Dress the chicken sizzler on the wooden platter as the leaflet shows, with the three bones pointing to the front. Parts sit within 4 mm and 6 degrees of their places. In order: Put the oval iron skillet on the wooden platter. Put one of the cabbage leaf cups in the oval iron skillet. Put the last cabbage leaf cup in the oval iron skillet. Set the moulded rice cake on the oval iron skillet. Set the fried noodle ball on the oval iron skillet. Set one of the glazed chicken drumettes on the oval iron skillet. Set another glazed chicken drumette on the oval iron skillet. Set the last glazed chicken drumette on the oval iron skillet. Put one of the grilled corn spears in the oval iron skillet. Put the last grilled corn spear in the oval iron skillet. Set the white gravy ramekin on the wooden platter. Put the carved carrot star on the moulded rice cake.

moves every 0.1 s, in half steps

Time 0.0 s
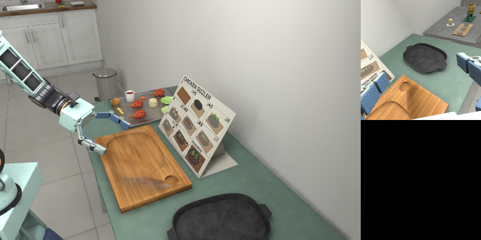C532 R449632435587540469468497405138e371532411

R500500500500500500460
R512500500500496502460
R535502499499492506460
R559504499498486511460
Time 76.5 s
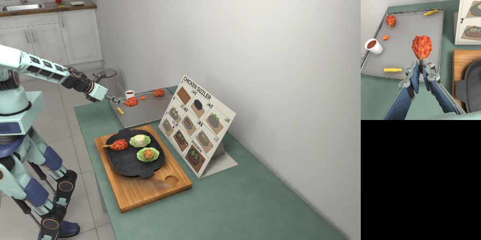C532 R423664553552568552571500430009e340567461

R498496396500508498500
R498500394500510498500
R498504394500510500500
R498508394498510500500
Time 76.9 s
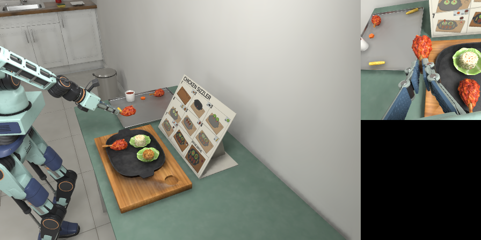C532 R423664530556567549566499425009e326558464

R499510398498510500500
R498514396500510500500
R497518399500510500500
R497526399498510500500
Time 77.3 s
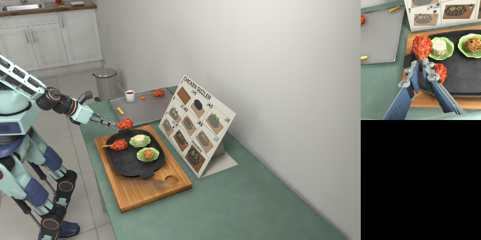C532 R422667508559567544560499420009e321556466

R497532401498508500500
R497540411500508500500
R497548423500508500500
R498550445498506500500
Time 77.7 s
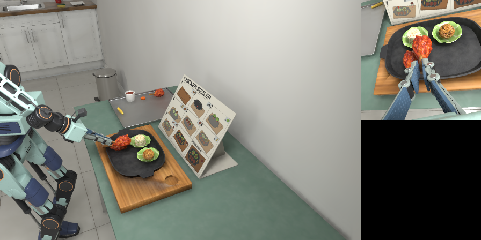C532 R422675488562567541556499417009e320563460

R499544472
R500528490
hold
R500502500
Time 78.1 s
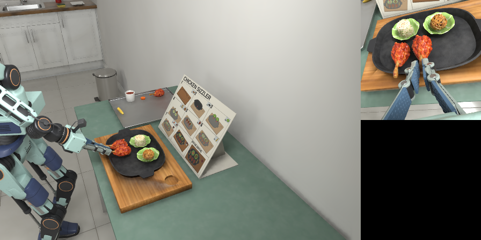C532 R422682484562567540555499416009e321568456

hold
hold
R502508500
R502516500
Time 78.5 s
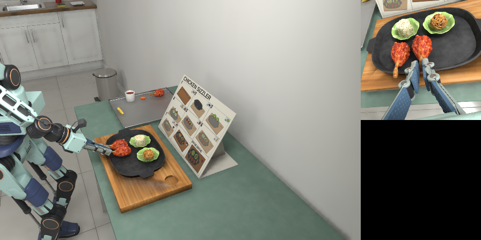C532 R422682484562568540555499416009e321569455

R502518498
R500512498
R500506500
hold
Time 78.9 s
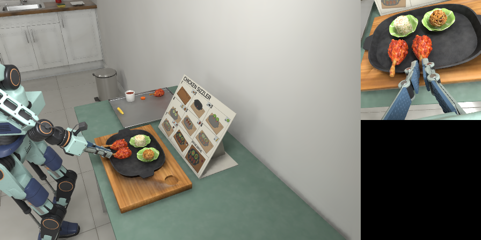C532 R422685484562568540555499416009e322571453

hold
R500500500500500500506
hold
hold
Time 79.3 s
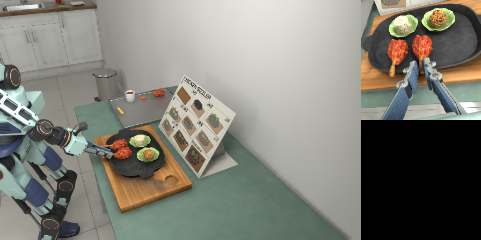C532 R422685484562568540555499416015e322571453

hold
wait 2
R491480496
R487460496
R491456518500498500500
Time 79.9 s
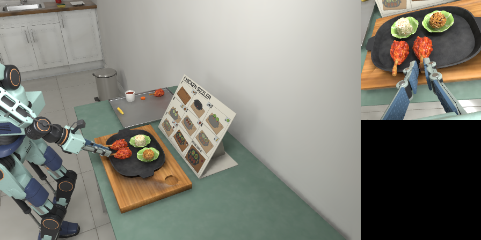C532 R420681483562568539555498416015e320567456

R501464547502496500500
R510474575502494500500
R516482593502494500500
R522488604502494498500
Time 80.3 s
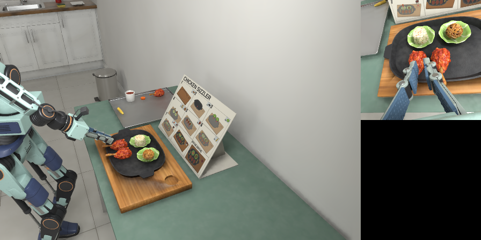C532 R422675498561567542558499418015e321563460

R522490606502492498500
R522492604502492500500
R522494604502492500500
R523496608502492498500
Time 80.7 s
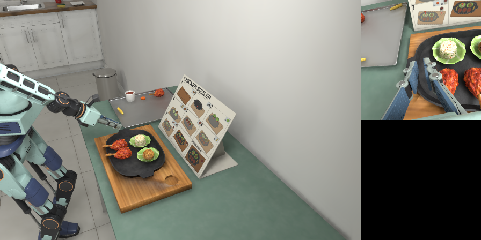C532 R427673522559566546562500422015e328570455

R524498603502494498500e554564473
R522498604502494498500e567558487
R522498606502492498500e575558496
R524500605502492500500e582560505
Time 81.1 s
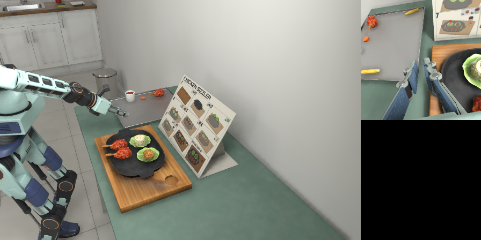C532 R432673545557565550566499425015e343583452

R524500603500492500500
R522502606500492500500
R522502606502494498500
R522502604502494498500
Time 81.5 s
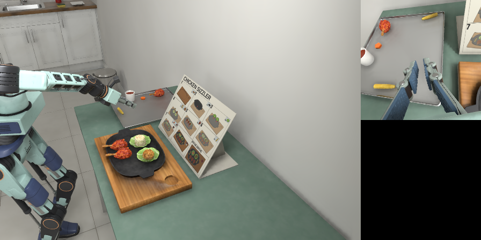C532 R437673568554565553571499429015e363593459

R524502601502494498500e581540552
R524504605502492500500e579538560
R524506603502492500500
R524506603502494498500
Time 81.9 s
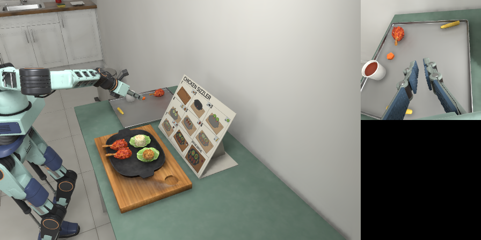C532 R443674591551564557574500433015e380599473

R522508604502494498500
R522510604502492498500e556526581
R524512601502492498500e550530582
R522514595502494500500e541526578
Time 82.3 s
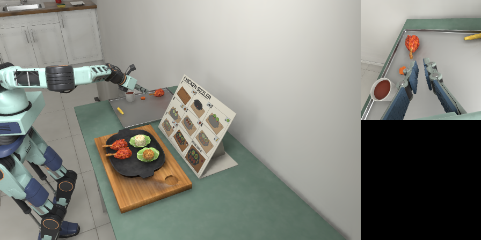C532 R448676614549563560578499437015e393605491

R518518584502494500500e534528573
R513520559
R511520535502498498500
R505514515
